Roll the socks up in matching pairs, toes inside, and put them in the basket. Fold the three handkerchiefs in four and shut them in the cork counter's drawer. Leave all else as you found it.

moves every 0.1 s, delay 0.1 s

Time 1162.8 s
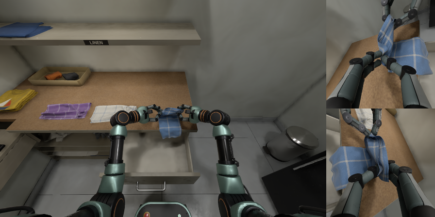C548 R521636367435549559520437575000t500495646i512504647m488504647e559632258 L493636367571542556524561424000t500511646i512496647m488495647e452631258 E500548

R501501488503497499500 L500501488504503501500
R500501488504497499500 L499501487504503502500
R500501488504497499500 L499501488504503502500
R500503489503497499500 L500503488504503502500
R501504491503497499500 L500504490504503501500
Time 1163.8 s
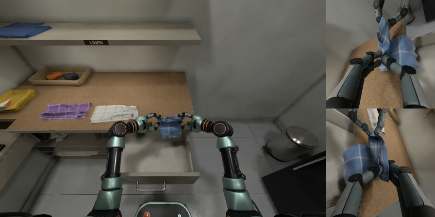C548 R522640357431544558511428568000t500495646i512504647m488504647e563634247 L493641357575539554513571431000t500511646i512496647m488495647e451633247 E500548

R501506491503497499500 L499505490503503501500
R501505491503497499500 L500505490503503501500
R501504491503497499500 L500505491504503502500
R500506491503498499500 L500506491503502502500
R500507492503498500500 L500507492503502501500
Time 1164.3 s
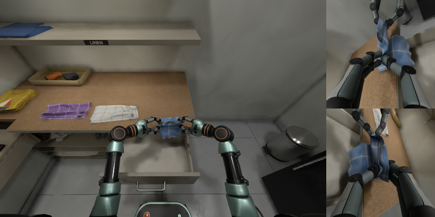C548 R522644352429542557506424564000t500495646i512504647m488504647e565634241 L493644352576537552507576435000t500511646i512496647m488495647e450634242 E500548

R500507493503498500500 L499507492503502501500
R501508493502498499500 L499508493503502501500
R500507493502498499500 L500508493502502501500
R500507493503498499500 L500508492502502501500
R500507493503498500500 L499507492503502501500
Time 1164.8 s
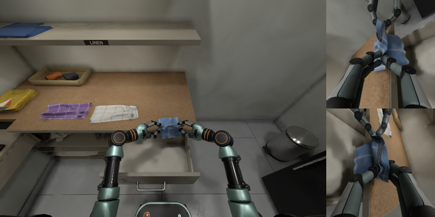C548 R522648349428540556503421561000t500495646i512504647m488504647e566634238 L493648348578536551504579439000t500511646i512496647m488495647e449634239 E500548

R501508493502498500500 L499508492503502501500
R501508494502498499500 L500508494502501501500
R500509495 L500508495501501501500
R500508496501499500500 L500508496501501501500
R500508496501499500500 L499509496502501501500
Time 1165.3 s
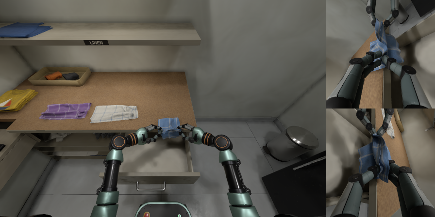C548 R522653347426539555501419559000t500495646i512504647m488504647e566634235 L493653346578536551501581441000t500511646i512496647m488495647e449634236 E500548

R501508496502499499500 L500509496
R501508496 L500508496501501500500
R500504498501499500500
R500501499 L499501499
hold
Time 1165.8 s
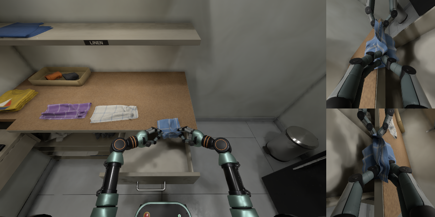C548 R522656346426538555500418557000t500495646i512504647m488504647e566634234 L494656344579535550500582443000t500511646i512496647m488495647e448634236 E500548

L499499499
hold
E500508
E500522
E500532
E500527
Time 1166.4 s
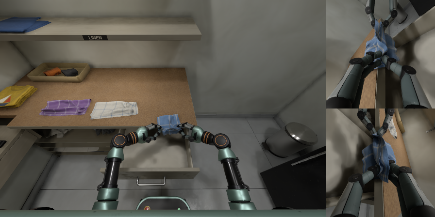C550 R522656346426538555500418557000t500495646i512504647m488504647e566633235 L493656345579535550500582443000t500511646i512496647m488495647e448633236 E500551

hold
hold
hold
hold
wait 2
R500495502 L500495502
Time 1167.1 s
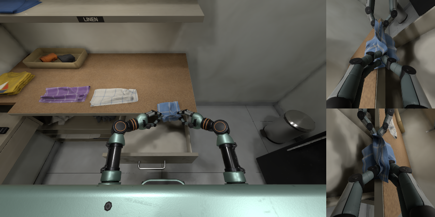C555 R522654347426538555500418557000t500495646i512504647m488504647e566632236 L493655346579535550500582443000t500511646i512496647m488495647e448632237 E500555

R500491505 L500491506
R500489506 L499489508
R500489506 L499490508
R500489506 L499490507
R500489506 L500489507
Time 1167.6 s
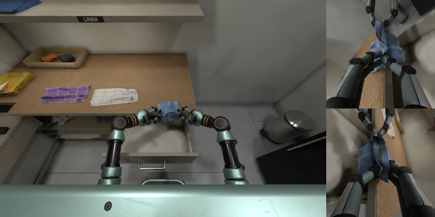C555 R522650350426538555500418557000t500495646i512504647m488504647e567632238 L493651349579535550500582443000t500511646i512496647m488495647e448632240 E500555

R500489506 L500489507
R500490506 L499490508
R500489506 L499490508
R500489506 L499490508
R500489506 L500489507
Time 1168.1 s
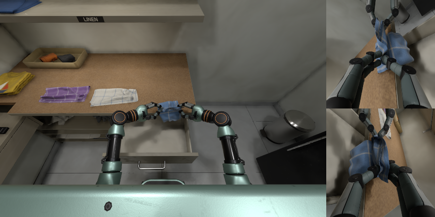C555 R522645354426538555500418557000t500495646i512504647m488504647e567632242 L493646354579535550500582443000t500511646i512496647m488495647e448632245 E500555

R500490507 L500490507
R500492508 L499492509
R500495509 L499495511
R500496510 L499496512
R500496510 L499496512
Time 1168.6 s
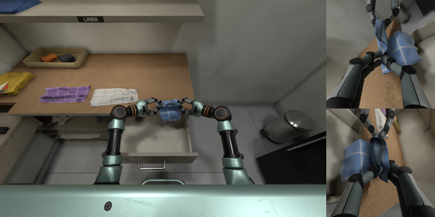C555 R522642359426538555500418557000t500495646i512504647m488504647e566632247 L494642359579535550500582442000t500511646i512496647m488495647e448632250 E500555

R501496510 L499496511
R501496510 L499496511
R500496510 L499496512
R500495510 L499496512
R500495510 L499496512
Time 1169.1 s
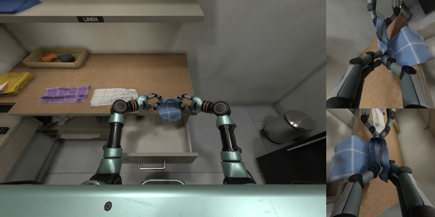C555 R522640364426538555500418557000t500495646i512504647m488504647e566631253 L493640366579535550500582442000t500511646i512496647m488495647e447631257 E500555

R500496508 L499497509
R500498501 L500498502
R501500493 L500500493
R501501488 L500501487
R500500487 L499501486
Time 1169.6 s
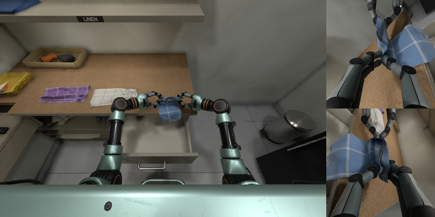C555 R522640366426538555500418557000t500495646i512504647m488504647e566631255 L494640367579535550500582442000t500511646i512496647m488495647e447630259 E500555

R500500488 L499501487
R500501490 L499501488
R501501490 L500501489
R501502489 L500501488
R500502490 L499502489
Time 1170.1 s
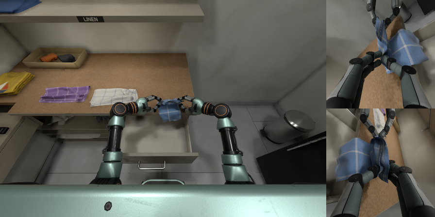C555 R522641360426538555500418557000t500495646i512504647m488504647e566632249 L494641360579535550500582442000t500511646i512496647m488495647e448631252 E500555

R500505491 L499505490
R500506492 L499507492
R500506492 L500507492
R500506491 L500506492
R501506491 L500506491
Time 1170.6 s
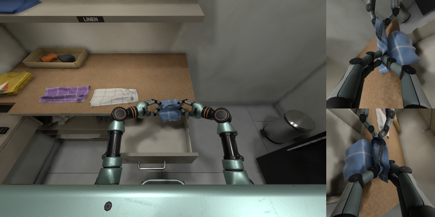C555 R522644356426538555500418557000t500495646i512504647m488504647e566632245 L494645356579535550500582442000t500511646i512496647m488495647e448632248 E500555

R501506492 L499506491
R500506492 L499506492
R500506492 L499506492
R500506492 L499507492
R500505494 L499505494
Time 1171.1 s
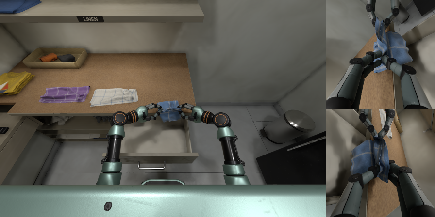C555 R522648352426538555500418557000t500495646i512504647m488504647e567632241 L493648353579535550500582442000t500511646i512496647m488495647e448632244 E500555

R500505496 L500505496
R500505497 L500506496
R500505497 L500505496
R501505496 L499505496
R501505496 L499505497
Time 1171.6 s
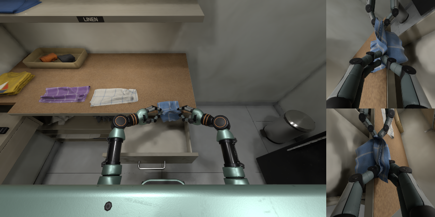C555 R522651351426538555500418557000t500495646i512504647m488504647e566632239 L494651351579535550500582443000t500511646i512496647m488495647e448632242 E500555

R500505497 L499505497
R500504497 L499505497
R500502498
hold
R500499499 L500499499
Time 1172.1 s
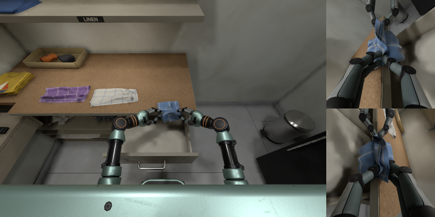C555 R522653350426538555500418557000t500495646i512504647m488504647e566632238 L493654350579535550500582443000t500511646i512496647m488495647e447632241 E500555

hold
hold
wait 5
Rt500525484i500481489 L499500499i500521489m500521489
R500500498t500514491i500491494m500489493 L499500498t500483490i500510493m500510493
R500501498t500491498i500512499m500511498 L499501498t500505498i500489499m500489499
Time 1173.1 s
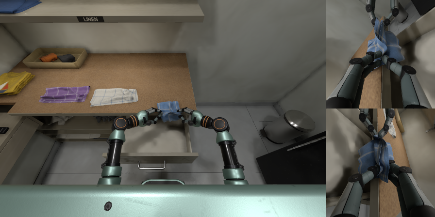C555 R522653350426538555500418557000t500495646i512504647m488505647e566632238 L493654350579535550500582443000t500511646i512496647m488495647e448632241 E500555

R500501498t500476500i500521500m500521499 L500501498t500520499i500479500m500480499
R501501498t500474501i500523500m500522500 L500501498t500524500i500477501m500478500
R500501497t500478501i500520501m500521501 L500500498t500518501i500479501m500480501
Rt500490500m500512500 L500500498t500507500i500488500
R500500498m500506500 L500501498m500494500
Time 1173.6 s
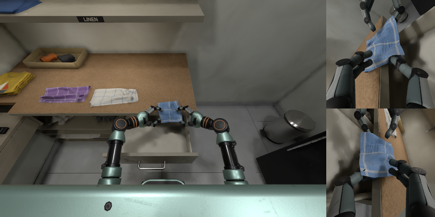C555 R522654349426538555500418557046t500467645i512530647m488530646e566632237 L493655349579535550500582443046t500533645i512470647m488470647e447632240 E500555

R500501498i500502500 L500501498
R500502498 L500501498
R500501498 L500501498
R500501498 L499501497
R501500498 L498500497
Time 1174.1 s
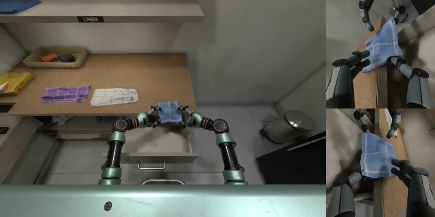C555 R522655349426538555500418557049t500466645i512532647m488532646e566632237 L493656348579535550500582443048t500533645i512468647m488468647e447632240 E500555

R503500497 L497500498
R504500497 L497500498
R504501497 L497501497
R503501498 L496501497
R503501498 L496500497
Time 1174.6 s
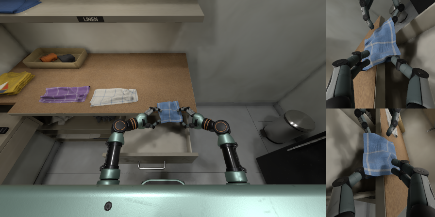C555 R524656347426538555500418557049t500466645i512532647m488532646e568632236 L492656347579535550500582443048t500533645i512468647m488468647e446633238 E500555

R503500498 L496500497
R504500497 L497500497
R504500497 L497501498
R504501497 L496501497
R506500497 L494501497
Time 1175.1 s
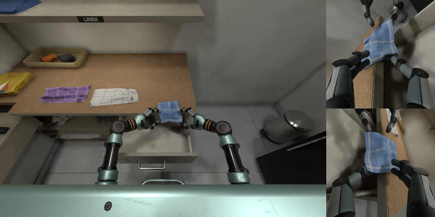C555 R526657347426538555500418557049t500466645i512532647m488532646e570632235 L490657347579535550500582443048t500533645i512468647m488468647e444633238 E500555

R508500496 L492500496
R510499496 L491499496
R510500496 L491499496
R510499496 L491499496
R510500496 L490500496
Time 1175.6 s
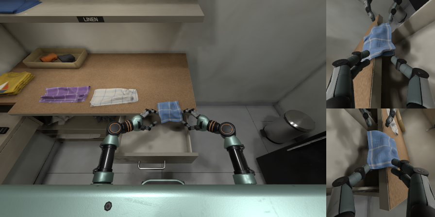C555 R530657345426538555500418557049t500466645i512532647m488532646e575631234 L486657345579535550500582443048t500533645i512468647m488468647e440633236 E500555

R509499496 L490500496
R509500496 L491500496
R510499496 L491500496
R510500496 L492499496
L495499497
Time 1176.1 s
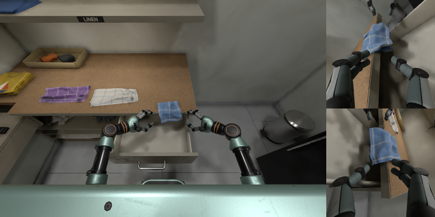C555 R536657343426538555500418557049t500466645i512532647m488532646e581629232 L481658343579535550500582442048t500533645i512468647m488468647e435633235 E500555

hold
R500499499
hold
L499499499
R498499499 L498499499 B500498500
R495499499 L495499500 B500496500
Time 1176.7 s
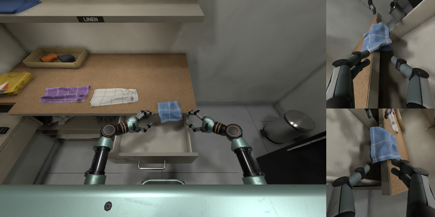C555 R537657343426538555500418557049t500466645i512532647m488532646e583628232 L480658343579535550500582443048t500533645i512468647m488468647e433632234 E500555

R492499500 L493499500 B499493500
R490499500 L491499500 B499490501
R489499500 L489499500 B499487501
R488499500 L487499500 B500486501
R487499500 L486499501 B499485500
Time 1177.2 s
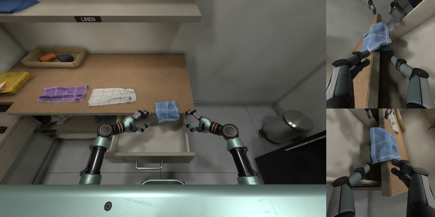C555 R532658343426538555500418557049t500466645i512532647m488532646e578630232 L476658343579535550500582443048t500533645i512468647m488468647e428632235 E500555

R485499500 L485499501 B499485501
R486499500 L486499500 B499486501
R487499500500501500500 L487499499 B499487501
R488499500 L489500500 B499488500
R491499499 L491500500 B499490500
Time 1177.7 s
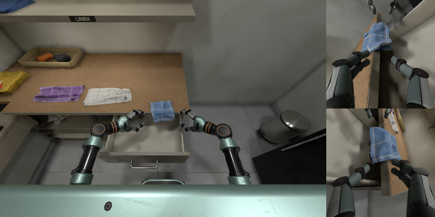C555 R524657344426538556501418557049t500466645i512532647m488532646e569632232 L468658344579535550500582442048t500533645i512468647m488468647e420630235 E500555

R494499499 L493499500 B500493500
R496500499 B500496500
hold
R499499500
L499499499
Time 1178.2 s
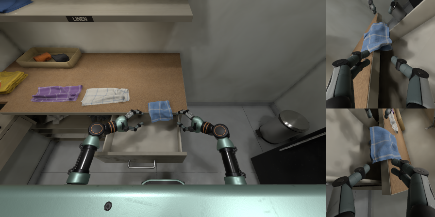C555 R522657344426538556501418557049t500466645i512532647m488532646e567632232 L466658344579535550500582443048t500533645i512468647m488468647e418630235 E500555

hold
hold
hold
R500500501504499498500t500493500i500507500m500507500 L503500501504500502500t500507500i500493500m500493500
R500500502508498497500t500487500i500514500m500514500 L505500502509501504500t500514500i500486500m500486500
R501500502510498497500t500488500 L506501502511501504500
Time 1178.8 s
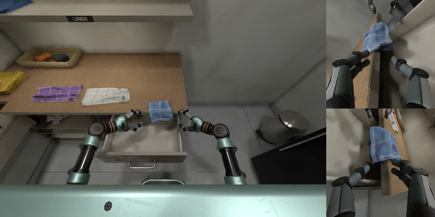C555 R522658344426538556499417556051t500465645i512533647m488533646e567632232 L466658344579535551499583444051t500534645i512467647m488467647e419630235 E500555

R501501502511498496500 L506501502510501504500
R501501502511498496500 L506501503510501504500
R500501503510498496500 L506500503511501505500
R500501503510498496500 L506500503511501505500
R500500503511498496500 L506501502511501504500
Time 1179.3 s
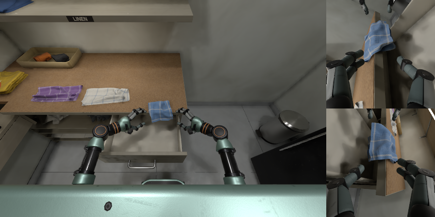C555 R523658346426532560491408538075t500453645i512546647m488545646e566632232 L470659346577530556490592463075t500547645i512454647m488454647e424631234 E500555

R501501502511498496500 L506501502510501504500
R501500502510498496500 L505501503510501505500
R500500503510498497500 L506501503510501505500
R500501503509498497500 L506501503510501504500
R498500505506499498500 L505500504
